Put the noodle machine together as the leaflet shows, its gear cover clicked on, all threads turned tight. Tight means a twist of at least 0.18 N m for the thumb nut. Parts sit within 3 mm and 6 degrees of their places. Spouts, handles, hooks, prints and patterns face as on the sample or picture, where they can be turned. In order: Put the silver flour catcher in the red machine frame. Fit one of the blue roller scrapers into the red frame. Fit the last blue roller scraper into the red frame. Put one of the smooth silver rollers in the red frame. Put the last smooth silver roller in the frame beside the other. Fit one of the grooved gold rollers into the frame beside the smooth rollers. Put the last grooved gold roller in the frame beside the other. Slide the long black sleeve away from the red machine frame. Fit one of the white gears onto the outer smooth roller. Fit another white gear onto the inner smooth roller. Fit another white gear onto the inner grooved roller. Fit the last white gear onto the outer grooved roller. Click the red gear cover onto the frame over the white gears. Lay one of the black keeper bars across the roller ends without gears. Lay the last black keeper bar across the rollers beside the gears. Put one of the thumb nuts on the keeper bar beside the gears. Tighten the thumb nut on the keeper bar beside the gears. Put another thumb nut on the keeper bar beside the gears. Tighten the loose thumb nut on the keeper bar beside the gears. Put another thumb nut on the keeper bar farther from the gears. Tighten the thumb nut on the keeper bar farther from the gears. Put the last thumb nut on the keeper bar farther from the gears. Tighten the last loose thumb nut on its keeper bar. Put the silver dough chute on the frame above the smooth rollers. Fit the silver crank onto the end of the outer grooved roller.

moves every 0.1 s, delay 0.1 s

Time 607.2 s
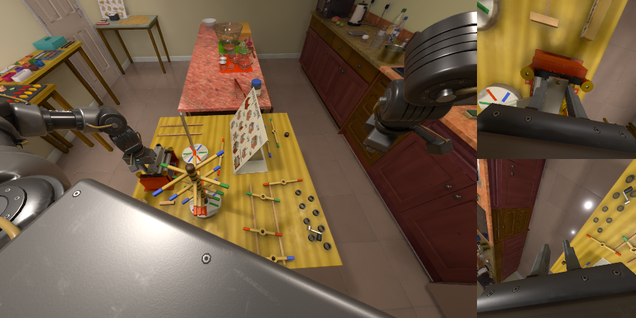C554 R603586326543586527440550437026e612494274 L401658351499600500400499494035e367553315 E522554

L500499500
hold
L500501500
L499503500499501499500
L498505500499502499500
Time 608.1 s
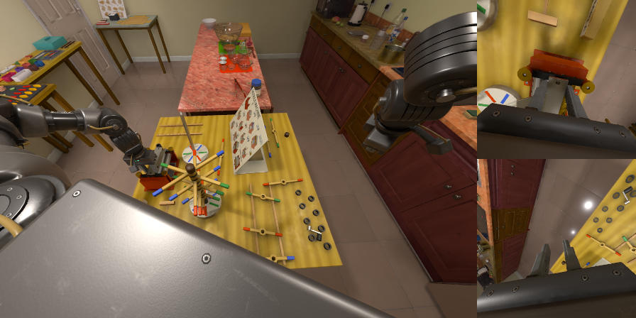C554 R603586326543586527440550437026e612494274 L400661351500600499400500496035e368553316 E522554

L500506500
L500505500
L500504500
hold
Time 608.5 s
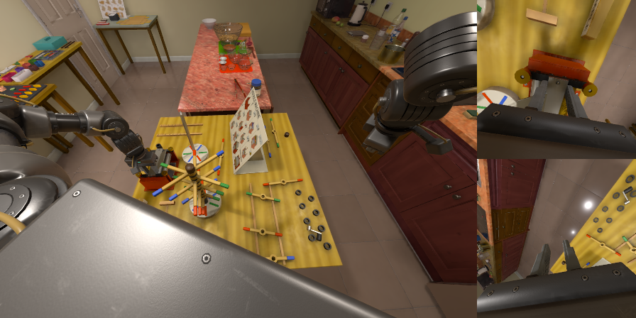C554 R603586326543586527440550437026e612494274 L400663351500600500400500496035e368554317 E522554

hold
hold
L500500500
hold
hold
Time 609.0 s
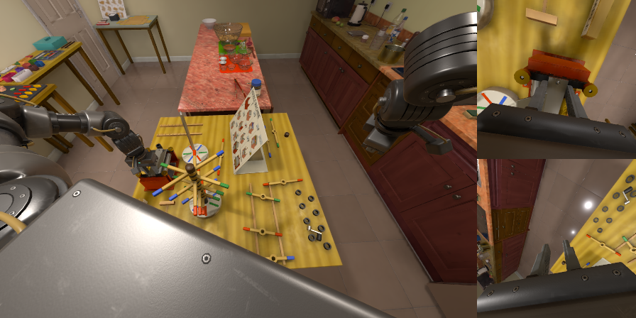C554 R603586326543586527440550437026e612494274 L400663351500600500400500496035e368554317 E522554

hold
hold
L500500500500500500510
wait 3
L500500500
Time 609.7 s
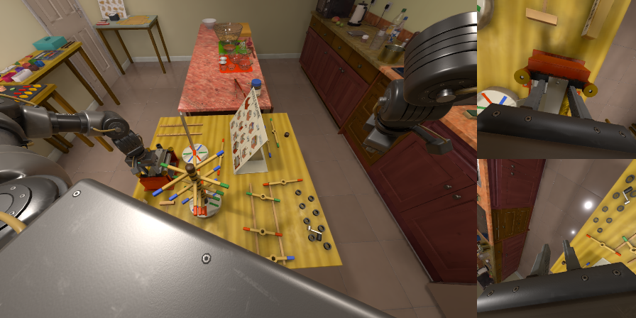C554 R603586326543586527440550437026e612494274 L400663352500600499400500496045e368554317 E522554

hold
L500496500
L501488499
L501482499
L500479499
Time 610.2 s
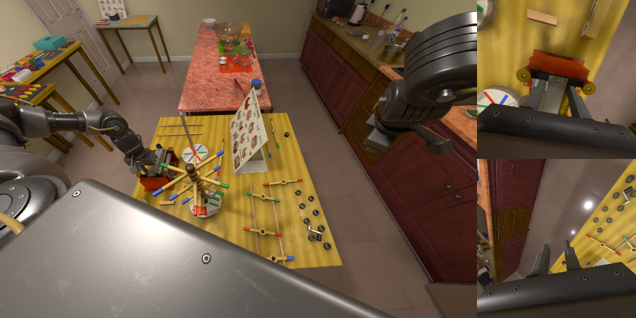C554 R603586326543586527440550437026e612494274 L400660351500600500400500496045e368553316 E522554

L500480500
L500482500
L500488500
L500494500
